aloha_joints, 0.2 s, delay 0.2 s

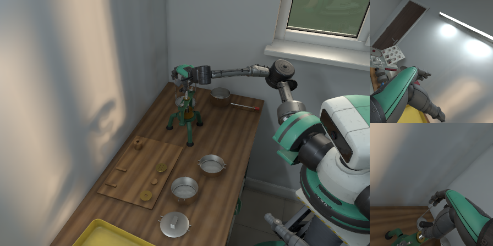R joints 77 128 -57 111 48 -84 78, 252 -734 297, -2 -42 -91, 1 -91 42, 65, tips 12 5 124, 24 84 125, 7 85 125, -10 41 66, -22 39 60. L joints 84 46 -28 108 -114 50 -81, 569 103 539, 29 -96 -4, -95 -28 -15, 96, tips 15 12 123, 21 -106 124, 4 -106 125, -13 -107 122, -28 -104 102. Torso joints 190. Base. Camera 833 303 1068, -39 -66 -64, -86 51 0
[1.462, 0.799, -0.495, 1.887, -1.988, 0.869, -1.420, 1.00, 0.015, 0.012, 0.123, 0.021, -0.106, 0.124, 0.004, -0.106, 0.125, -0.013, -0.107, 0.122, -0.028, -0.104, 0.102, 1.336, 2.231, -0.994, 1.941, 0.838, -1.462, 1.357, 0.67, 0.012, 0.005, 0.124, 0.024, 0.084, 0.125, 0.007, 0.085, 0.125, -0.010, 0.041, 0.066, -0.022, 0.039, 0.060, 0.190, 0.000, 0.000, 0.000]

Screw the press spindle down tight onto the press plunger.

[1.462, 0.800, -0.494, 1.889, -1.987, 0.869, -1.419, 1.00, 0.015, 0.012, 0.123, 0.021, -0.106, 0.124, 0.004, -0.106, 0.125, -0.013, -0.107, 0.122, -0.028, -0.104, 0.102, 1.355, 2.250, -1.062, 1.802, 0.843, -1.281, 1.250, 0.63, 0.017, 0.009, 0.124, 0.024, 0.084, 0.126, 0.007, 0.085, 0.125, -0.010, 0.041, 0.066, -0.021, 0.039, 0.060, 0.190, 0.000, 0.000, 0.000]
